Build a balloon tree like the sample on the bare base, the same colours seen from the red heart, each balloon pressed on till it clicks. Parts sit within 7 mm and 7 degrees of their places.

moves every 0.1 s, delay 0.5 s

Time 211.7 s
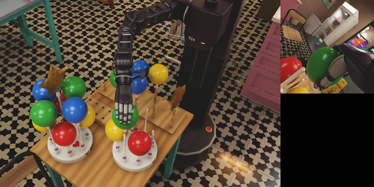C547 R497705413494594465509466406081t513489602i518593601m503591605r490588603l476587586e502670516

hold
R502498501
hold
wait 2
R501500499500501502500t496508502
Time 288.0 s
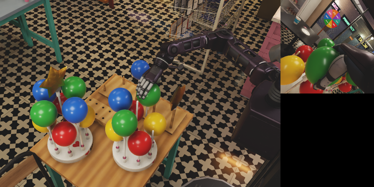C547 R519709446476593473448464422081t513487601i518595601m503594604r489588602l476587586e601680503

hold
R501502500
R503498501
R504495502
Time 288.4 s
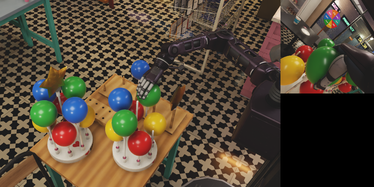C547 R519709446475593473449464422081t512487601i518597600m503594604r489589602l476587586e601680503

R504492502i499489504r501496501
R503493500
hold
hold
hold
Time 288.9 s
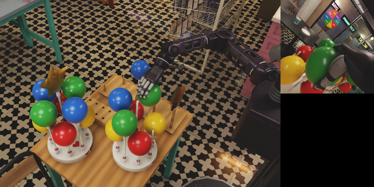C547 R520709446476593473449464422081t513487601i518596601m503594604r489588602l476587586e601680503

hold
R499501498499500501500
R498502498499500503500
hold
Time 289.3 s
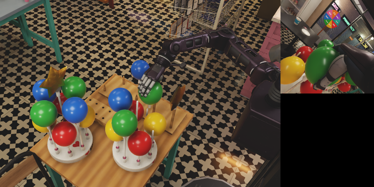C547 R521707447476593474448465422081t513487601i518595601m504594604r490588602l476587586e602679504

hold
R499502497
R497504496
R497505496
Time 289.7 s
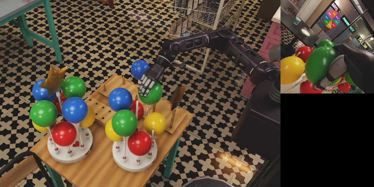C547 R521707447475593473449463422081t513487601i518595601m504594604r490588602l476587586e602679504

R497505497
R499506498
R500505499i498490504m501493501
R501503499
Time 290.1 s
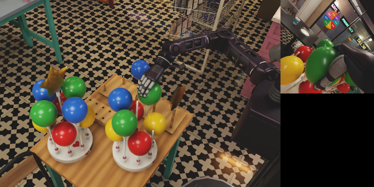C547 R520708447473592473449463422081t513487601i518595601m504594604r490588602l476587586e602681504

hold
hold
hold
R501505499
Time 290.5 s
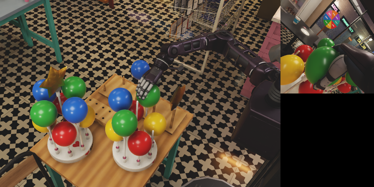C547 R519710446474592473449463422081t513487601i518595601m504594604r490588602l476587586e601682503

R502511499
R502514499
R501512499500500500500
R500513499499500499500i498490504m502493501e501507500
R499516499498500499500e501508500
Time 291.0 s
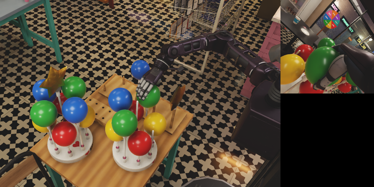C547 R519711446473592473449463422081t513487601i518596601m503594604r490588602l476587586e601683503

R499517499498500499500t501511503i500488505m500493502r500498500
R499517500
hold
R499515499500500498500
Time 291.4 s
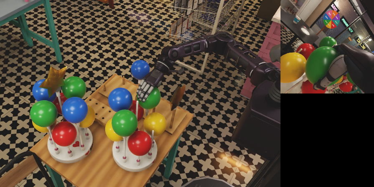C547 R520714447473592472449462423081t513487601i518597600m503594604r489588602l476587586e602685503

hold
hold
R498508500500500498500
R497502499499500499500
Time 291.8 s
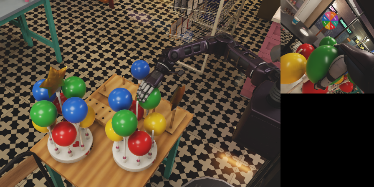C547 R520715446472591470450459424081t512488602i518601598m503596603r489590601l476587586e602686504

R497496499499500499500
R499492499
R500489499t500512503i499488505m501494501
R501490498
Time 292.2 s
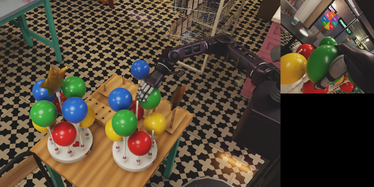C547 R520716446472591469449458425081t512488602i518602598m502596603r489590601l476587586e603687504

R501494498
Rt498512502
hold
hold
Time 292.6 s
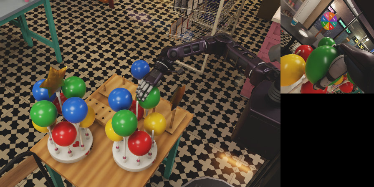C547 R519714446473590467449458425081t513487601i519599599m502594604r489588602l476587586e602687504

R500503500
R500507501499500500500
R500508501
R501506500
R501503498
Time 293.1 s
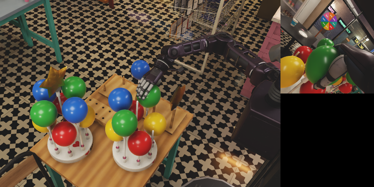C547 R519712446473591468449458425081t513488602i519599599m502594604r489588602l476587586e602685504

hold
hold
hold
Rt499506501i499495502m501497500r500499500
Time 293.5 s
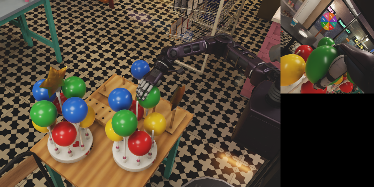C547 R519714447473590467449457426081t513488602i519599599m502595604r489589602l476587586e603687504

Rt501500500i500500501m500500501r500500501
Rt500498499i500502499m500502499r500502500l500502498
Rt498496498i500503498m500504498r500504499l500504497
Rt500492496i500507494m500511491r500515491l499512491
R500500499t499486491i499508492m501511490r501513492l500510492
Rt499490494i499504496m501507493r501510493l499509492
Rt501494495i499500499r500506495l499506494
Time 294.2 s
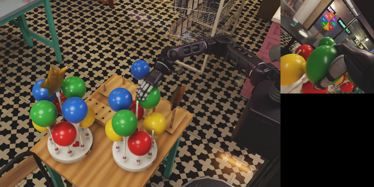C547 R519715447473590467449457426081t513487601i519601598m502596604r489590602l476587586e603688504

Rr500504497
Ri500498501l500502498
hold
hold
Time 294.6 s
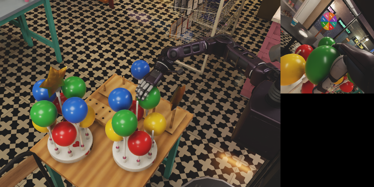C547 R519715447473590467449457426081t512476596i518608592m503606595r489602595l476597578e603688504

R503491502
R505482505
R508474508e507484505
R509472510e509481506
R508475513500502500500e511485506
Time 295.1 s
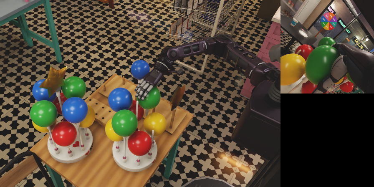C547 R519715447473590467449457426081t513472592i518606593m503607594r490607591l475603573e603688504

R506482517501505500500
R504491527501509500500
R503501536501511500500
R500509544501514500500
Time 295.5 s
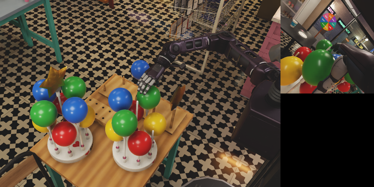C547 R521707450472590467449457426081t513472592i518606593m503607594r490607591l475603573e605685505

R499515547502515500500
R497519548502516499500e519504507
R496521548502516499500e517502505
R496522547502516500500
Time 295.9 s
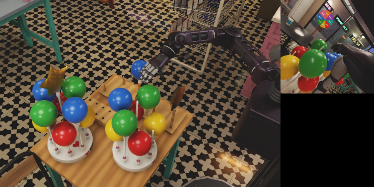C547 R524701459470590470443458430081t513472592i518606593m503607594r490607591l475603573e611680507

R496523546502516500500
R495525545502516499500
R494526545502516499500
R493528544502516500500
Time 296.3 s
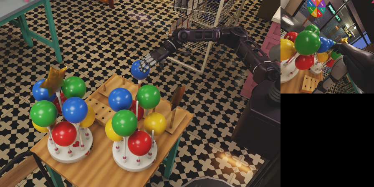C547 R524708480465591479428459443081t513472592i518606593m503607594r490607591l475603573e619682510

R493528542502515500500
R494527538502514499500
R494525533502513499500
R495521526501509500500
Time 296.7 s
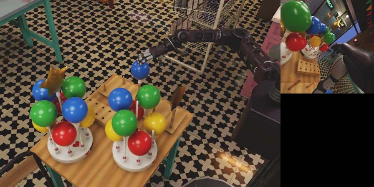C547 R523718500462592489417461460081t513472592i518606593m503607594r490607591l475603573e623685511

R497517518
R498510509
hold
hold
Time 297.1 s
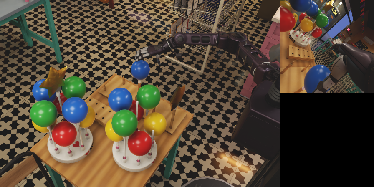C547 R521729518462592499410462478081t513472592i518606593m503607594r490607591l475603573e622690511

hold
hold
hold
R500498498e499495501
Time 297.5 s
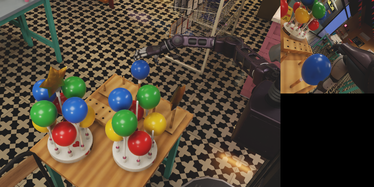C547 R520736525462592501409463482081t513472592i518606593m503607594r490607591l475603573e619694509

R500497498e499495501
hold
R500499499
hold
R499501498t500503502i500497502m500497502r500498502l501498502
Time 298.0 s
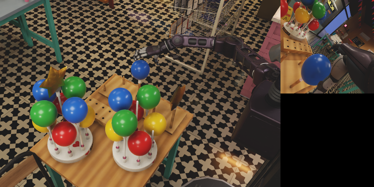C547 R519736525462592501409462482081t513472592i518606593m503607594r490607591l475603573e619695509

R496510498t500511506i500495503m500497501
R493519499t500502502i500498502m500498502
R491525499t500514507i500493503m500496501
R491523499t500496498i500501500m500500501r500499500
R492520499t500512506i500493504m500496502
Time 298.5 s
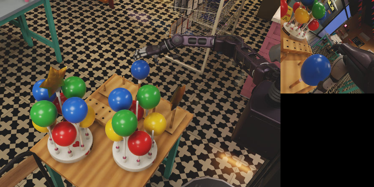C547 R519735525462592501409462482081t513472592i518606593m503607594r490607591l475603573e619693509

R494515499t500492496i500504498m500502500
R496509498
Rt500491495i500505497
hold
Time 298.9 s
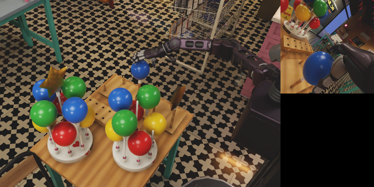C547 R517742525462592501409463482081t513479597i518602596m503604596r490605593l476601575e615698507

hold
hold
hold
Rt500505503i500496503m500495503r500496503l501497503
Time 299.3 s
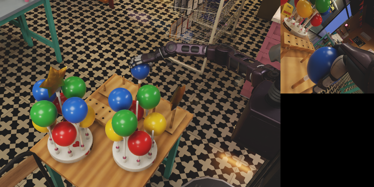C547 R514749525462592501409462482081t513481598i518600597m503603597r490604593l476601575e610703504

hold
Ri500496504m500495504r500496503l500496504
Ri500495503m500496503r500496503l500496504
Rt500501501i500499500m500496503r500495503l500496504
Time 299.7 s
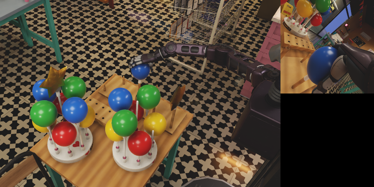C547 R514749525462592501409462482081t513475595i518604595m503604596r490604593l476601575e610703504

Rt500502501m500495503r500495503l500495504
Rt500503502m500495503r500495503
Rt500503502m500495503r500496503l500492505
Rt500503502i500501500m500500499r500495503
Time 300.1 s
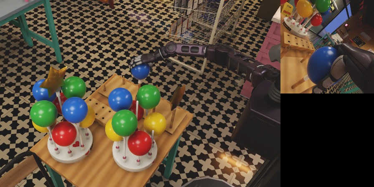C547 R514749525462592501409462482081t513479597i518601598m503600599r490600596l476598578e610703504

Rt500504502m500500499r500495502
Rt500503501i500499501m500496501r500499500l500502499
Rt500508502i500496502m500494502r500499500
Rt500513503i500493502m500493502r500498501
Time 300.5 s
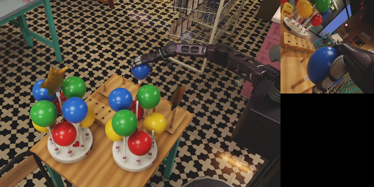C547 R514749525462592501409462482081t513481599i518599598m503595603r490595599l476592583e610703504

Rr500497501
Rt499511502i500495502m500492502r500496501l500499501
Rm500491502r500495501
Rt499510502
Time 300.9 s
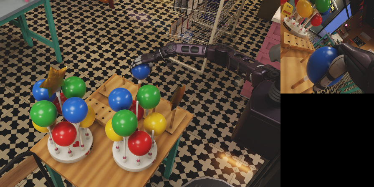C547 R514749525462592501409462482081t513485601i518600598m503594603r490592601l476588586e610703504

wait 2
R500489499
R500479499
R501467499
R501462497500499500500e505475508
R505465495500497500500
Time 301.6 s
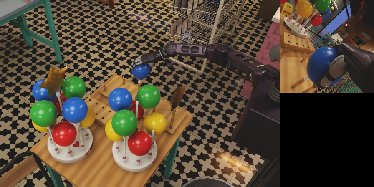C547 R514749525462592501409462482081t513489602i518595600m503592604r489590602l476588586e610703504

R510470492500495500500t498509502m501493501r501496501
R519473485500494499500
R525472477500492499500
R530470470500491500500
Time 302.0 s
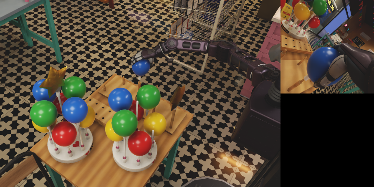C547 R514740525462592501409462482081t513490602i518595600m503592604r489589602l476588586e612699506

R532469465500490500500
R531469462500490500500e530481507
R530469459500490499500
R527470457499490499500t499510502i499498501m500493502r500495501l500499500
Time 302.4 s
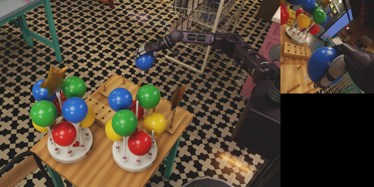C547 R519727521462593499410463476081t513489602i518594600m503591604r490589602l476588586e617690509

R524470456499489499500
R521471454500489500500
R518472452500490500500
R515473451500490499500
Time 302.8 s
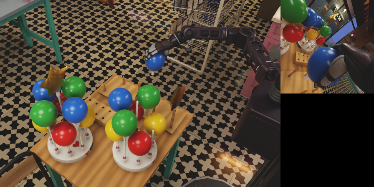C547 R531715506463593494414463464081t513490602i518594600m503591604r490589602l476588586e631683512

R512474449500489499500e493483498
R507476447499489499500
R504478446499490500500
R500481446500490500500
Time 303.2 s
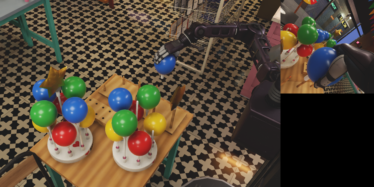C547 R540703488464593489420464452081t513490602i517594601m503591605r489588602l477584588e638678513

R496484445500490500500
R491488444500490500500e464482489
R488492444500492500500e461481485
R484499445500495500500e459481481
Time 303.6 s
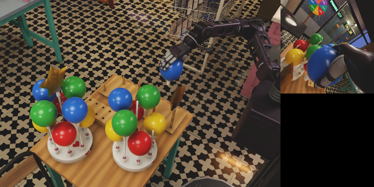C547 R544693467467593484428464441081t513490602i517594601m503591605r489588602l477584588e636671512

R481506446e458482477
R479516451e459486475
R479525458499500500500e462494476
R483534470t499511502i500499500m501495500
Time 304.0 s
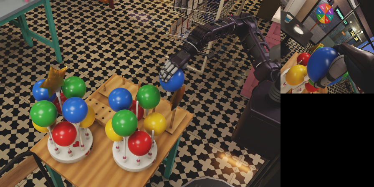C547 R541687447470593480436465432081t513490602i517594601m503591605r489588602l477584588e623664509

R488539481
R494535491
R498526497i500499501r500495501
R500514499
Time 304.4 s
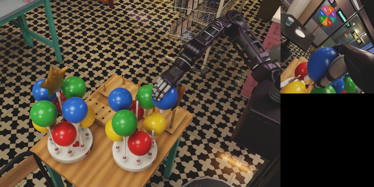C547 R533689426471593479439465429081t513490602i517594601m503591605r489588602l477585587e605657500

Rt498510502
hold
hold
R499501499500500501500
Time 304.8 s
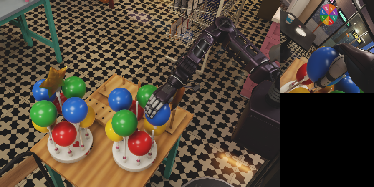C547 R527704417471593478439465430081t513490602i518594600m503592604r489588602l477585587e594662496

R497501499
Rm501493502r501492502
R499500498
R498502497
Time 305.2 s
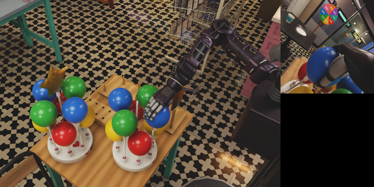C547 R527708417471593478439464430081t513488602i518596600m503593604r489589602l477585587e593665496

R497505497
R496506497t496513502i499497501r502492502
R496506498
R498505498
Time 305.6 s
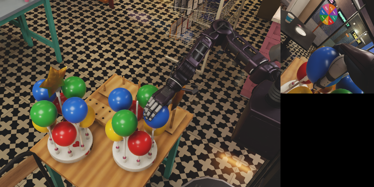C547 R526708417470593478439464430081t513488602i518596600m503594604r489590602l477586587e593665496

R501505499t496512502r501494502
hold
R501501499
Rr501492502
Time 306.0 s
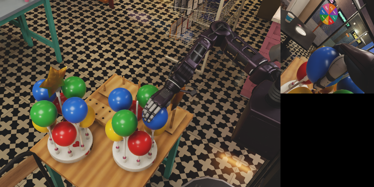C547 R525709417470593478439464430081t513488602i518597600m503594604r489590602l477586587e592667495

hold
R500500498
hold
R500503499
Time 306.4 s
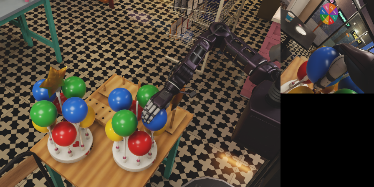C547 R525711417470593478439464430081t513488602i518597599m503594604r489591602l477586587e592668495

R501509499
R502513499
R501512499
R501512499500500500500
R500514499499500500500
R499516500498500499500t501512503i500492503m500490502r501497501
R498517501
R498515500499500498500
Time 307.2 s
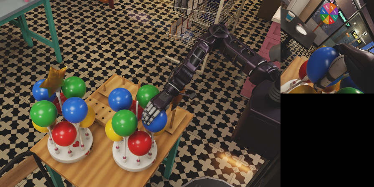C547 R525714417470593478439463430081t512488602i518597599m503594604r489591602l477586587e591671496

R498514499t500513503r500496501
hold
hold
R498508497501500499500r501498501l502499501
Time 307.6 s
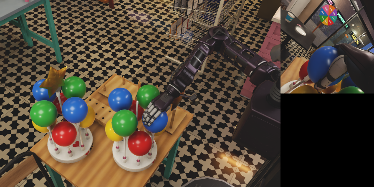C547 R526716416468592476440461430081t511488602i518598598m503595604r489594601l476587586e592675497

R498502496502500499500e497497497
R498496496e497492496
R499491497501500500500e500490499
R500489498i499494503l501501500e502490501
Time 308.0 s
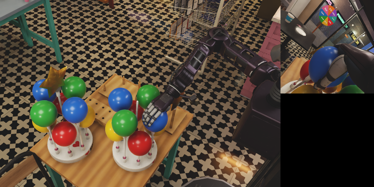C547 R526716417468591475440460431081t512488602i519597599m502594604r489594600l475589585e592675497

R501490499e501490499
hold
Rl500499501
hold
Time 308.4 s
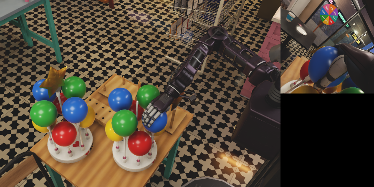C547 R525715416469592477440462430081t513488602i519596599m502594604r489594600l475588586e591674496

hold
hold
hold
hold
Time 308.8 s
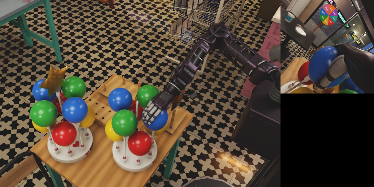C547 R526712416468592477440462430081t513487602i519597599m502593604r489594600l475588586e591670496

R501501498
Rt498514503i499494503m501492502
hold
R500500499
hold
R500504500
R501507500499500500500
R501508500
